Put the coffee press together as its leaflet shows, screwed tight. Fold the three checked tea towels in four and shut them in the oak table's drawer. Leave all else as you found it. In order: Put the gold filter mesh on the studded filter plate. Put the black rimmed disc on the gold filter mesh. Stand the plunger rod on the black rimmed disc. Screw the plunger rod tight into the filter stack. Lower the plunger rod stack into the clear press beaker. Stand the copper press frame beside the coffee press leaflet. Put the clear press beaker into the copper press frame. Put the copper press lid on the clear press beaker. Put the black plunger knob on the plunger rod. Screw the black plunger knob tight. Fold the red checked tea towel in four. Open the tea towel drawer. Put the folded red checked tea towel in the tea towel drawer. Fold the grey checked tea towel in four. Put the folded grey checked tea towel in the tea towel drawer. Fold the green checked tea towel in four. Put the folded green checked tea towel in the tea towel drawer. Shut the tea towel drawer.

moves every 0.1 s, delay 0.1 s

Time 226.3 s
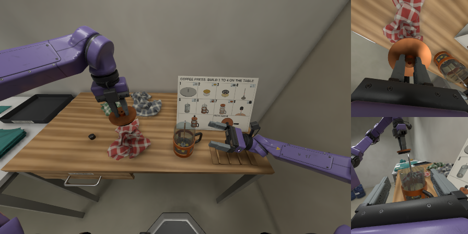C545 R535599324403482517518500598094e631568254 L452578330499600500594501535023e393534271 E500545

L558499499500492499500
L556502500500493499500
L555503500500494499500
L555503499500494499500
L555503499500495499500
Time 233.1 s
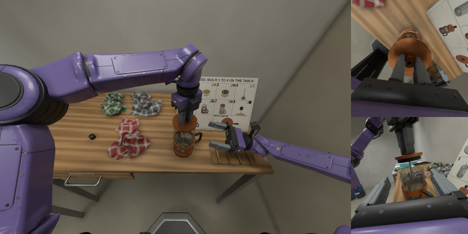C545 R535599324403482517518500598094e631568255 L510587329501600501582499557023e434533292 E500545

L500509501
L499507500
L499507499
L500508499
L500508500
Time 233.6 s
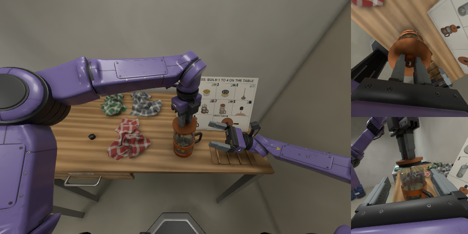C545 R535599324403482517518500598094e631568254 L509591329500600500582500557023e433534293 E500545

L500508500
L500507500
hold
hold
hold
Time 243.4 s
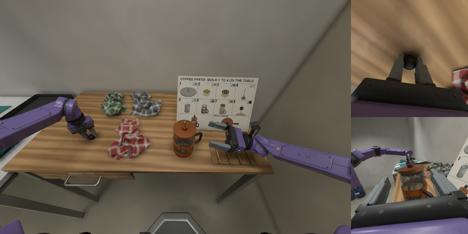C545 R535599324403483517518500598094e631568254 L383638346500600501586500551028e374564264 E500545

L500501500500500500490
L500501500500500500490
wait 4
L500488500
L500476500
L501466500
L503465499
L515464497
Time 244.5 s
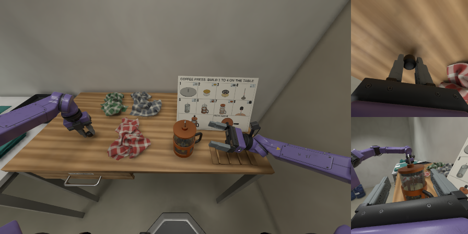C545 R535599324403482517518500598094e631568254 L383630346500600501586499551029e373562263 E500545

L529464495
L540463493
L544463492
L544463492
L544464492
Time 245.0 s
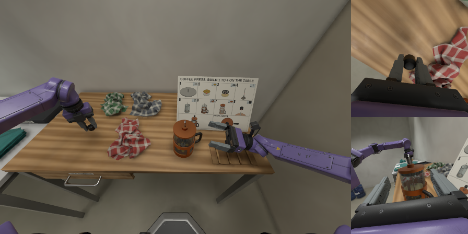C545 R535599324403482517518500598094e631568254 L396614344500600501586500551029e374556262 E500545

L544464492
L545465493
L549470493
L553478493
L556484492
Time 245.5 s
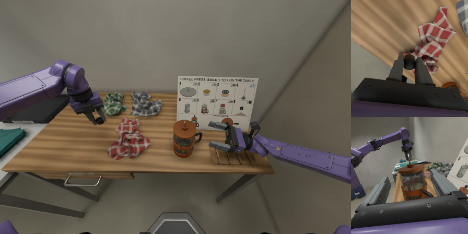C545 R535599324403482517518500598094e631568254 L416599340500600501586500551029e379548264 E500545

L557486492
L558486492
L558485492
L558485493
L558485493
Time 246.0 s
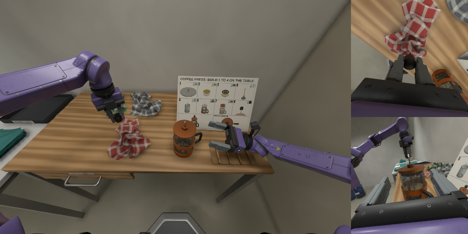C545 R535599324403483517518500598094e631568254 L441592337499600501586500551029e387541271 E500545

L558486493
L558486493
L558486493
L558486493
L558486493
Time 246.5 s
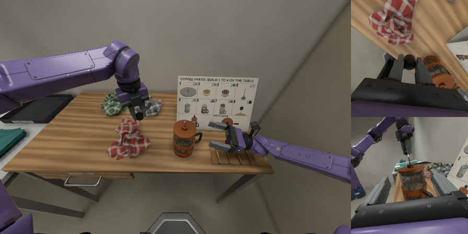C545 R535599324403483517518500598094e631568254 L466585334499600500586500551029e400534279 E500545

L557486493
L551491494
L545497495
L540502496
L538503497
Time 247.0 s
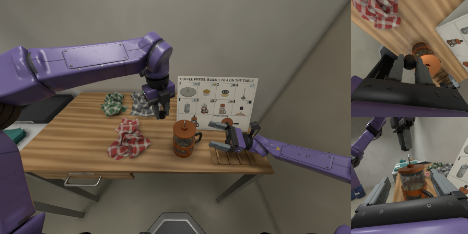C545 R535599324403482517518500598094e630568254 L488581331499600500586500551029e416530285 E500545

L538503497
L538503496
L539503496
L536503496
L525504497
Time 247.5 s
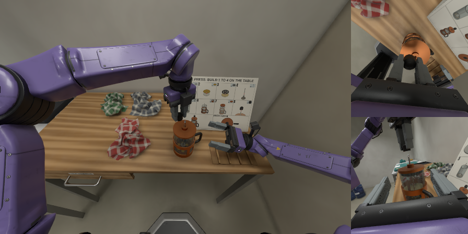C545 R535599324403482517518500598094e631568254 L505582329500600500586500551029e430530289 E500545

L513506498
L503507499499501500500
L499506500
hold
hold
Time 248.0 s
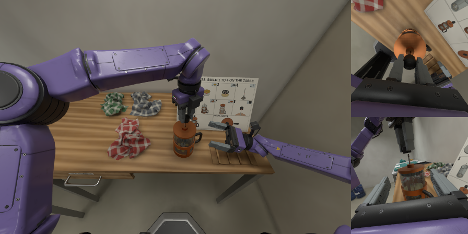C545 R535599324403483517518500598094e631568254 L510584328500600500586500550029e435532291 E500545

L500502500
hold
hold
L499501500
L499501501
L499501501
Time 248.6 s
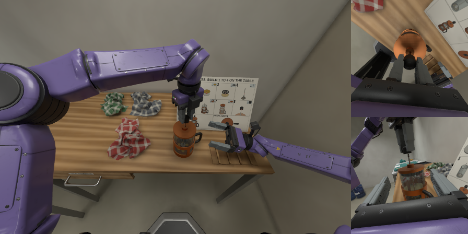C545 R535599324403483517518500598094e631568254 L510584329500600499586501550029e435532291 E500545

L498502502
hold
hold
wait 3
L500502500
L500503500
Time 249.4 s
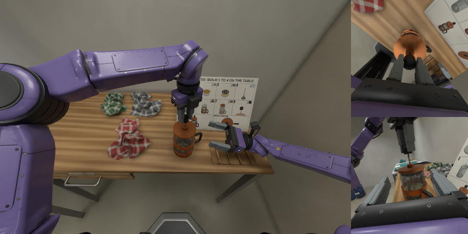C545 R535599324403482517518500598094e631568254 L509585329500600500586501550029e435532291 E500545

L500504500
hold
L500504500
hold
L500504499
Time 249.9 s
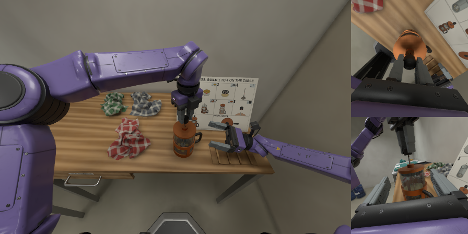C545 R535599324403482517518500598094e631568254 L509586329500600499586501550029e435532291 E500545

hold
L500503500
L499503500
L499504500
hold
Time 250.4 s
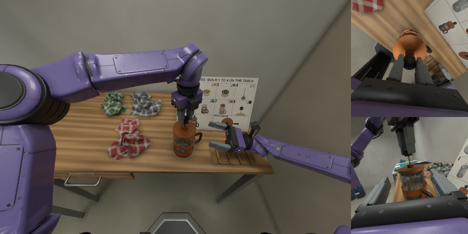C545 R535599324403482517518500598094e631568254 L509586329500600500586500550029e435533292 E500545

L500504500
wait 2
L500504501500518500500
L500504501500536500500
L500504500500551500500
L500504500500554500500
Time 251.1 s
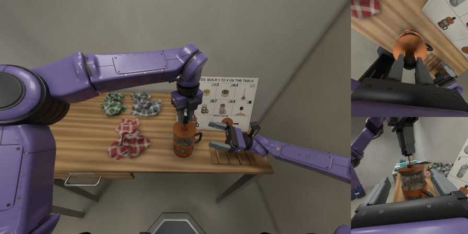C545 R535599324403483517518500598094e631568254 L509586329500600500594500535029e434533292 E500545

L500504500500555500500
L500504501500555501500
L500504501500555501500
L500504501500555501500
L499504501500555501500
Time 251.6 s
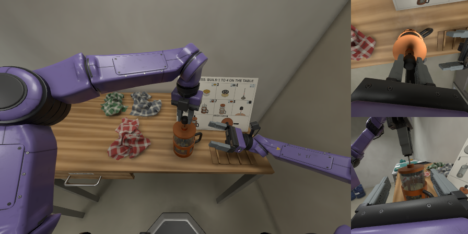C545 R535599324403482517518500598094e631568254 L510586329500600500590500457029e434534293 E500545

L499504501500556500500
L499504501500556501500
L499504501501555501500
L499504501501555501500
L499504501501555500500
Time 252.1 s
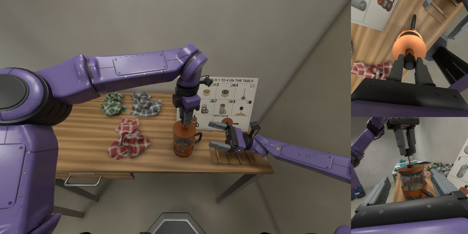C545 R535599324403482517518500598094e631568254 L510586329500600500530500404029e434534293 E500545

L499504501501555500500
L500504501501555500500
L500504501501555501500
L500504502501556501500
L500504502501556500500
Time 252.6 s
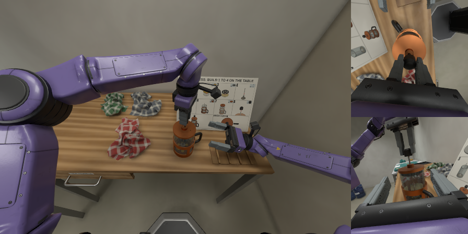C545 R535599324403482517518500598094e631568254 L509586329500600500451500413029e433535293 E500545

L500504501500556500500
L500504501500555500500
L500504501500555500500
L500504501500555500500
L500503501500552500500
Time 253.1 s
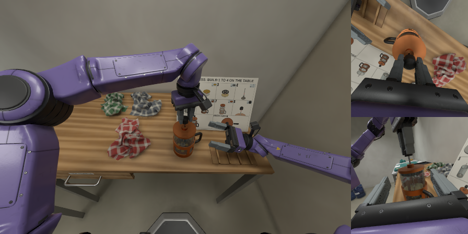C545 R535599324403483517518500598094e631568254 L509586329500600500403500477029e433535294 E500545

L500503501500537500500
L500503501500520500500
hold
hold
hold
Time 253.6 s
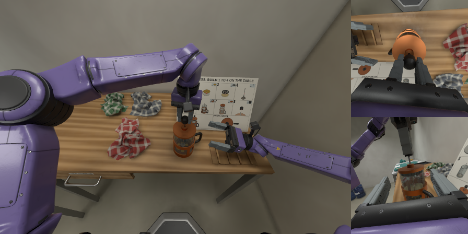C545 R535599324403482517518500598094e631568254 L509586329500600500403500525029e433536294 E500545

L500502501500500500513
L500501501500496500500
L500501501500477500500
L500500500500456500500
L500500499500440500500e501496497
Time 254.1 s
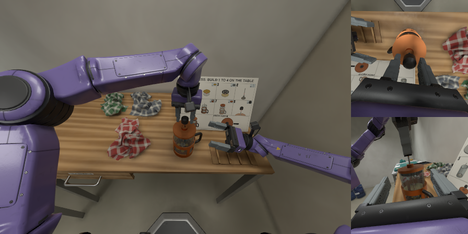C545 R535599324403483517518500598094e631568254 L509587329500600500401500512042e433536293 E500545

L500501499501434500500
L500501500501432500500
L500501500500432500500
L500501500500432500500
L500501500500433500500
